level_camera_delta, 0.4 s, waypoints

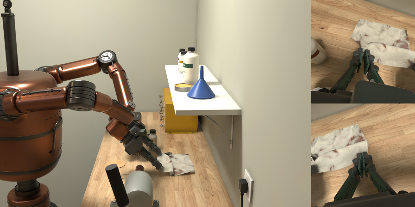R 3 758 1536, 71 70 1, 2 0 -100, 1. L 0 758 1705, 71 70 1, 2 0 -100, 7. Camera 811, 0 28 96, 100 1 0

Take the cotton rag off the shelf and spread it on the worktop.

R475523500501500507499 L474523500500500507501
